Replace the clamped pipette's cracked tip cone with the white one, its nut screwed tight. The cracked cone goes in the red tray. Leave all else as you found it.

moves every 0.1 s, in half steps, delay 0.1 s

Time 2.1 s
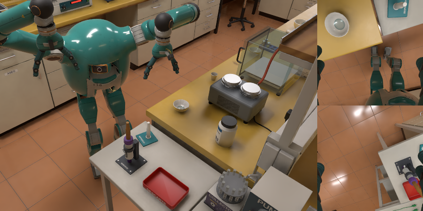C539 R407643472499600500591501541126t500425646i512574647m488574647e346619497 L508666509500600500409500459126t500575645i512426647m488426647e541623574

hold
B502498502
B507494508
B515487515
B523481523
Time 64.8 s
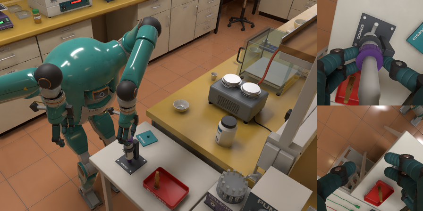C539 R428665407500600500507500600039t500471645i512528646m488528646e359634416 L476700442500600500554500584029t500523645i512476647m488478646e495616508

L500500500500604500500i500516495m500514496
L500500500500610500500m500514495
L500500500500612500500t500481493i500518494m500516495
L500500500500612500500t500479491i500520493m500518494
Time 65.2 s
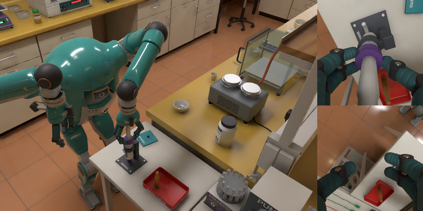C539 R428665406500600500507500600039t500471645i512528646m488528646e359634416 L476700441500600500598500520029t500523645i512476647m488478646e502621508

L499500502500610500500t500478491i500521493
L500502503501610498500i500520493e518522496
L500502503501612498500
L500502503500612500500
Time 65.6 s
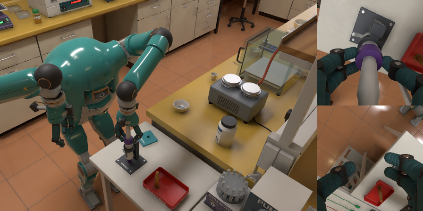C539 R428665406500600500507500600039t500471645i512528646m488528646e359634416 L475700441500600501580500440029t500523645i512477646m488478646e507627507

L500502503500610500500
L502502504500610500500
L502502504500612500500e514520498
L502502504500612500500
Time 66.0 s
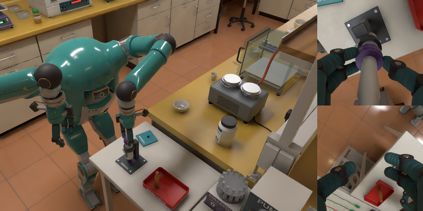C539 R428665406500600500507500600039t500471645i512528646m488528646e359634416 L475700441500600501508501400029t500523645i512477646m488479646e511632506

L502502504500610500500
L503502502500612500500
L505502504498612499500
L505502504497610500500e513518500
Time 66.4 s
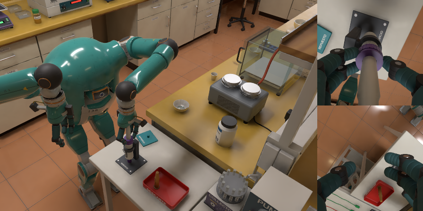C539 R428665407500600500507500600039t500471645i512528646m488528646e359634416 L475700442500600500432500427029t500523645i512477646m488479646e514637505

L503502502500610500500
L503502502500612500500
L504502501500612500500t500478491m500515494
L504502501500610500500e505516496
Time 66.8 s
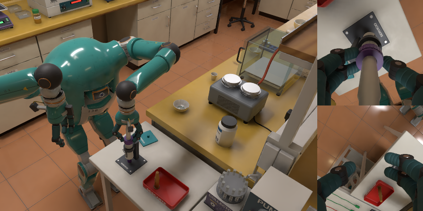C539 R428665407500600500507500600039t500471645i512528646m488528646e359634416 L475700442500600500401500513028t500524645i512477646m488480646e516642505

L503502500500610500500
L502502501500612500500
L502502501499612502500
L502502501502612501500t500479492i500517494m500514495
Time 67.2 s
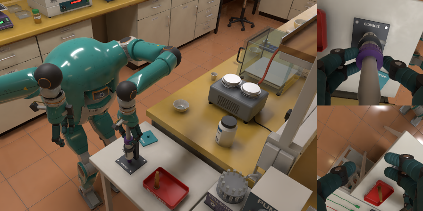C539 R428665407500600500507500600039t500471645i512528646m488528646e359634416 L476700442500600500435500576028t500523645i512477646m488479646e517646504

L500502500500610500500t500477491i500519494m500516495e501512496
L500502500500610500500i500520493
L500502500500610500500
L500502500502610501500t500482493i500517495m500513496
